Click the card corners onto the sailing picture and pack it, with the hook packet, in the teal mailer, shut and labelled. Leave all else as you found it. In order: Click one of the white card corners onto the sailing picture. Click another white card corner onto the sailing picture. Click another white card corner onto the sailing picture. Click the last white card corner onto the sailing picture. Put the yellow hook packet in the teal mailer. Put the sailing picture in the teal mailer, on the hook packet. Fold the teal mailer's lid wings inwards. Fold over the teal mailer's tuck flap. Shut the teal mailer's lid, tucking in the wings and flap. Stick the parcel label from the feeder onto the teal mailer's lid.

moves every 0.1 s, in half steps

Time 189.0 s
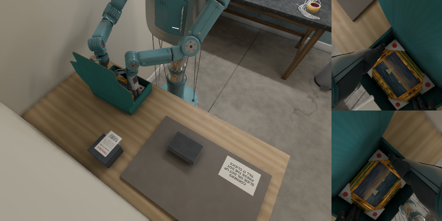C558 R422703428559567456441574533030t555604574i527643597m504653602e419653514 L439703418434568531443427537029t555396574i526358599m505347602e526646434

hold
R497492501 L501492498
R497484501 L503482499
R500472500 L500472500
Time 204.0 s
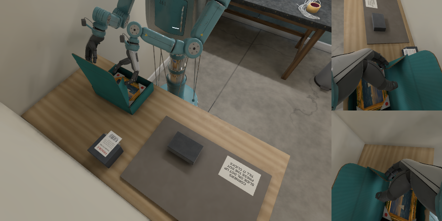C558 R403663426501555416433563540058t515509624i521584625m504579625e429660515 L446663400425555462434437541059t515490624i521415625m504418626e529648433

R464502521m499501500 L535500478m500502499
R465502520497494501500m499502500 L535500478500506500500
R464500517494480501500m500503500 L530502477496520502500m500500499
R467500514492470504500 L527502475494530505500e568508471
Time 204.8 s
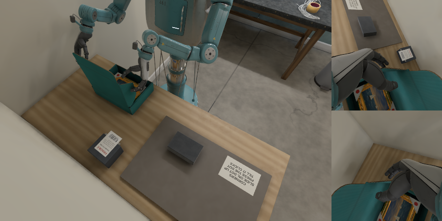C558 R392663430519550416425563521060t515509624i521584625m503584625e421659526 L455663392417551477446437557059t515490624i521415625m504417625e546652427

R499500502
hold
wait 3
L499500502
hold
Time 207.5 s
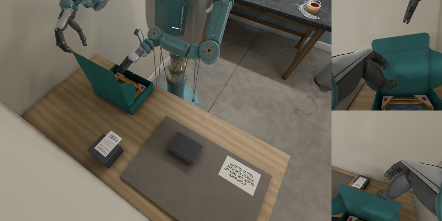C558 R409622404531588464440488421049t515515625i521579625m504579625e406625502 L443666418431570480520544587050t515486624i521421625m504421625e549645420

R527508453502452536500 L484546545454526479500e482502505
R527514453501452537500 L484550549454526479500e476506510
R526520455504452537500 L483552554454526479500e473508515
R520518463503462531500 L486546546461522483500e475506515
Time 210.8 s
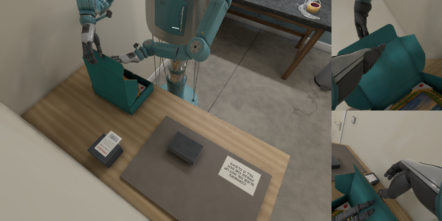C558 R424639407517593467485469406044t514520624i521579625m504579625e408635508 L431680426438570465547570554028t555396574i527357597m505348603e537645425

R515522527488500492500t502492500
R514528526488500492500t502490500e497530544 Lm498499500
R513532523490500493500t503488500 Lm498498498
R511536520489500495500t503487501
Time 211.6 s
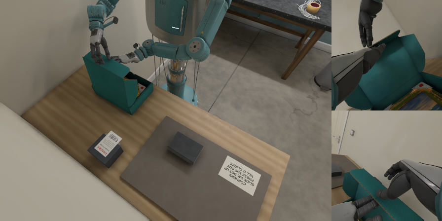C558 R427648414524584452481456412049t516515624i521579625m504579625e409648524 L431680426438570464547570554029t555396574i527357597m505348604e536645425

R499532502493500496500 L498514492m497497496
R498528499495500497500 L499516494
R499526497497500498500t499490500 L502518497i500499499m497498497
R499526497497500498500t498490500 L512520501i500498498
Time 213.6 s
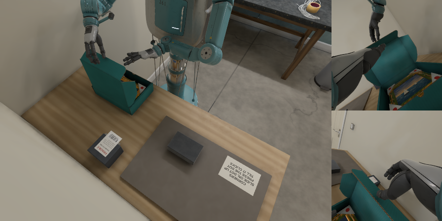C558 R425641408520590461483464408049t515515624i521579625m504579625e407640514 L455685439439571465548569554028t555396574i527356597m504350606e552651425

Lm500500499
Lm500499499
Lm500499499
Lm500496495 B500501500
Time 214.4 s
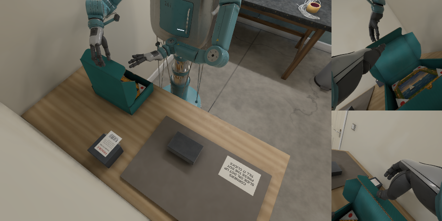C558 R434641403520590461483464408050t515514624i521579625m504579625e415640509 L464685433439570465548569555028t555396574i527356597m504349606e559651420

B499520500
hold
hold
hold
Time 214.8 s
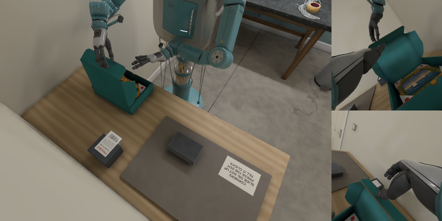C558 R436641402520590461483464408050t515514624i521579625m504579625e419639506 L466685432439571465548569554028t555396574i527356597m504349606e564651418

hold
hold
hold
hold
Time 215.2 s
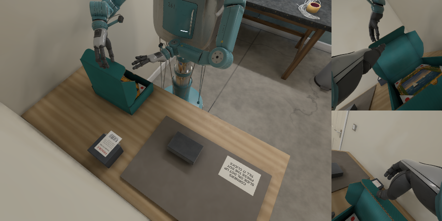C558 R436641402520590461483464408050t515514624i521579625m504579625e419640506 L467685432439571465548569554028t555396574i527356597m504349606e564651418

hold
hold
Lt501500500m500496495
Lt513510506i499506507m500500499
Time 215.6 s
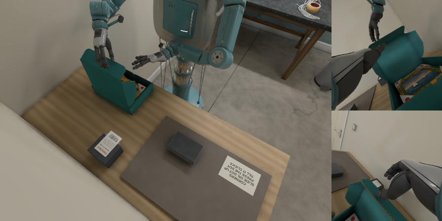C558 R436641401520590461483464408050t515514624i521579625m504579625e419640506 L467685432439571465548569554028t555396574i527356597m504349605e564651418

Lt523536523i497517517m500508507
Lt512566540i495527522m500525516
Lt476588545i496527519m500537516
Lt445584530i497523512m500531510
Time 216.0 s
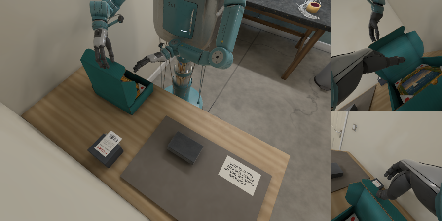C558 R436641401520590461483464408050t515514624i521579625m504579625e419640506 L467685432439571465548569554071t562469620i522384620m504380624e564651418

Lt446557511m500517503
Lt469531499m500508501
hold
Lt493505498
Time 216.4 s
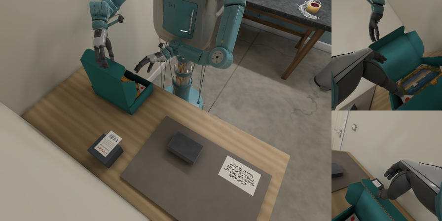C558 R436641401520590461483464408050t515514624i521579625m504579625e419640506 L467685432439571465548569554096t520512623i521394624m504393625e564651418

Lt495501500
R499494502 L501498496503500499500t496497501i500509502m500504500
R495468504 L506490477512500496500t499492502i500514502m500510500
R480448511 L512480457523502494500t500487501i500516501m500512500
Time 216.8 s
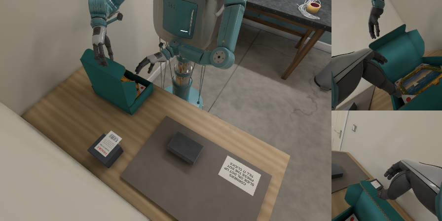C558 R436637402520590461483464408050t515514624i521579625m504579625e419638506 L467684429440573469549565558090t515507624i521405626m504399625e565650416

R446454533502496501500 L514470440532504492500t500486501i500512500m500511500
R412474554504494501500 L518464430538504490500t500489500i500511500m500512500e550434447
R393484568504494501500 L518460423543504490500t500490500i500505500m500512500e553422447
R392488570503494499500 L521460420546502490500t500489500i500505500m500512500e553418454
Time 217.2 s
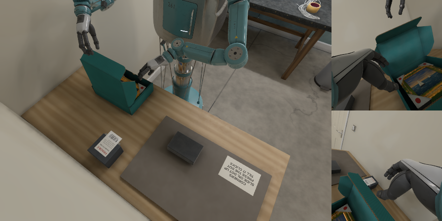C558 R418631414521591463487466407050t515514624i521579625m504579625e412633514 L471677415444583492554543572062t515493625i521416625m504414626e575637406

R393496565504492501500 L520462417544502489500i500504500m500505500e549416460
R394506561504492501500 L518464416544504489500t500498500i500504500m500505500
R391522554507490500500 L512466414541504489500t500498500
R391538550509490501500 L502468415537502491500t500493499i500505499m500504499
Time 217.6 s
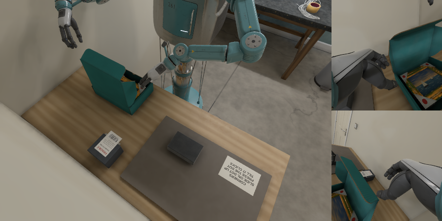C558 R398633425523592468492469405050t515514624i521579625m504579625e407629524 L475671401450585516558519579053t515488625i521420625m504420626e584620399

R403554543511498498500 L481480414525502495500t500499500i500501500m500501500
R418570536513510495500 L464490418511502498500t500495500i500504500m500502500e452454489
R443594524518530491500 L455496428502506501500t500502500i500498500m500499500
R467610514521546487500 L456496441495510504500
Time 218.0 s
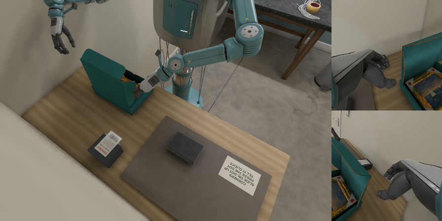C558 R380650433525594475479480404050t515514624i521579625m504579625e407629526 L467668383452584527562510578047t515484625i521423625m504421625e576610397

R480618508521550487500 L463498463489520505500
R485604504517540490500 L470496480484528509500
R496564495507508497500 L475496495483530510500
R508522488496476507500 L481496499482528509500
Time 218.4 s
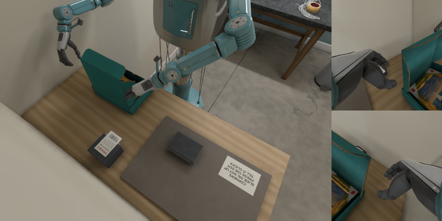C558 R378668433526594479462490408050t515514624i521579625m504579625e409635528 L461667379453584527574521564050t515485624i521421625m504420625e566602397

R517498482488456511500e503500485 L484492502482528509500e439438514
R520494482487448513500e504492462 L485492504482530509500e455472513
R521494480488448511500 L486498510484532509500e473502508
R521494480489458509500 L486496507486526507500e481512504
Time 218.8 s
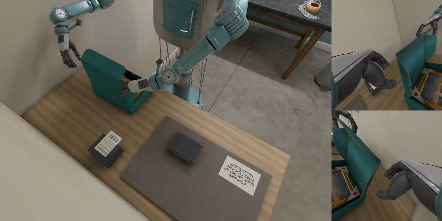C558 R382667429526594479497479402050t515514624i521579625m504579625e410634520 L458665380453584527584534543050t515485624i521421625m504420625e556594400

R515500488491472506500 L491504506489518505500
hold
hold
hold
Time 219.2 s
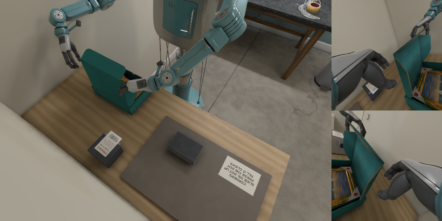C558 R384667428526594479506476403050t515514624i521579625m504579625e411633517 L457665381453584526586536537050t515485624i521421625m504420625e554595400

hold
hold
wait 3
R512498493495492494500 L489498509500508507500
R523498487486484488500 L478498519500514514500e497532501
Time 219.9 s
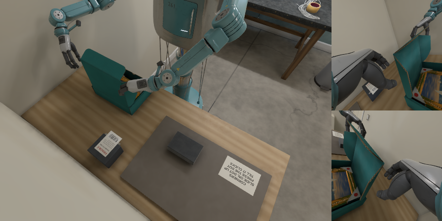C558 R384666428527594478507475403050t515514624i521579625m504579625e411633516 L456665381452583527585538535050t515485624i521421625m504420625e554596400

R525498488486486485500 L477500520501510513500e498536499
R521500497491494489500 L488500518503502509500e512528496
R519500511493500493500 L500498522502498508500e527526492
R520502521491504496500 L508504527497498508500e540530491
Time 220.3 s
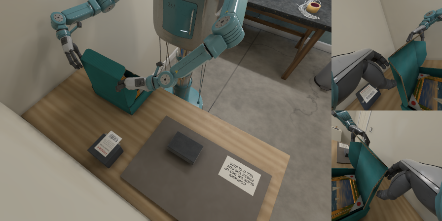C558 R389666426536589473511467406050t515514624i521579625m504579625e413636516 L453665385447579530584544532050t515485624i521421625m504420625e556603399

R519504522486504503500 L511506529492498509500e547542491
R519504525484502506500 L514506529488500511500e557552495
R520508528482500509500 L517508531485500512500
R521510529482502509500 L516508533485498512500
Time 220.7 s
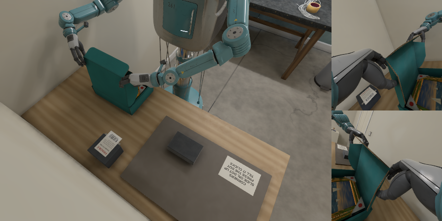C558 R393667431533587464510458410050t515514624i521579625m504579625e414643528 L455666391441577525580551530050t515486624i521421625m504420625e567613398

R521510526484508502500 L512510535492494512500i500500501
R520510521487512494500t501500500 L511510527498488511500
R517508514492514487500 L505508518507486507500
R514508507497514483500 L501506513513484506500
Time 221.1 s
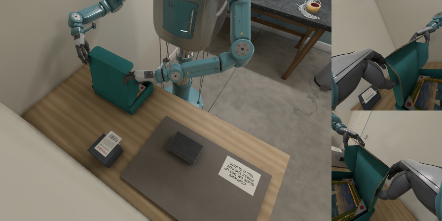C558 R397668436531582452503449414050t514514624i521579625m504579625e418649538 L458668397435574517574558534050t514485624i521420626m504420625e577632404

R511506502500514483500 L495506511517486504500t501501500i500502500
R511506498501512481500 L493506510515488503500i500501499
R512504496498510482500 L489504509514490505500
R511502495497506483500 L489502509512494503500
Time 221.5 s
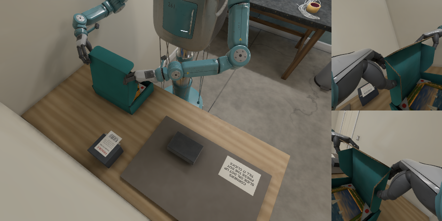C558 R400669435537577448488449415050t514515624i521579625m504579625e421652540 L457669399431570519569556546050t514486624i521421625m504420625e578644410

R511500495496502488500t502499501 L489502509509498504500t502500500
R510500492497498491500 L487500508505500506500
hold
Rt503500500
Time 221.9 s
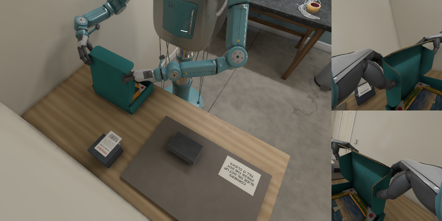C558 R401669434542574447485448416051t514514625i521579625m504579625e422653539 L455669400429567521567555549050t514486624i521421625m504420625e576645411

R502500501498500499500
hold
Lt503500501i501500501
R503500495502502494500t501506500i500495500m500494500 L496500502506498499500t501495500i500505500m500505500
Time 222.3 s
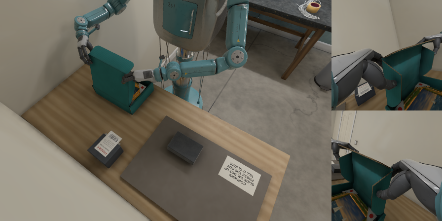C558 R402669434542573446485447416050t515514625i521579625m504579625e422653539 L454669400429567521567556549050t515486624i521421625m504420625e576645411

R507500490501506484500t501511500i500489500m500489500 L488500504516494498500t501489500i500511500m500511500e487520515
R509502487502510475500t500512500i500491500m500488500 L482502505522490500500t501488500i500502500m500512500
R512504486504512473500t501501500i500499500m500495500 L481504507523488501500t501492500i500498500m500512500
R513506487504512473500t502514497i500492498m500499498 L481504507522488503500t502488497i500509498m500501499
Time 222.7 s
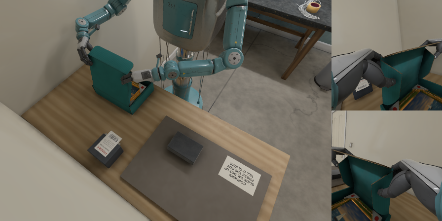C558 R403669432548568445474451417037t514520625i521574626m504569626e423654538 L452669401428565525565550558038t514480625i521424626m504431625e573650415

R512506489504512473500t504528491i500482495m500495497 L484506506521488502500t504474492i499520495m500505497
R510508490504512476500t505529491i500481495m500494497 L487506505520486499500t506463485i499528492m500509495
R507508493506512480500t504527491i499479494m500490498 L491508503520486499500t505468487m500508497
R505510496507512483500i499481494m500491498 L493510503518486498500t503475489i500523492m500510497
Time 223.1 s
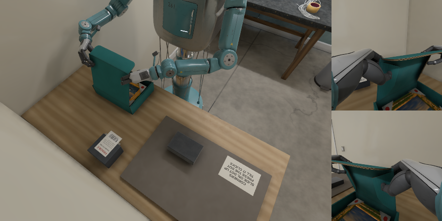C558 R405670430555560442458460418007t516541620i521562623m504563622e424655538 L449670402425560528558539571002t517456618i520439622m504439621e569657422

R504510498507512486500t501514495i499483495m500492499 L497512501514488497500t501484493i500521492m500508498
R505514503504508491500t501514494i500481493m500492498 L499516504508490498500t501482492i499522492m500509498
R507520507499506497500t502517493i500481493m500492498 L500522510502492501500t500482493i497519493
R509526511493504503500t501514495i499487496 L503526517494494505500t498486495i494513496m501505499
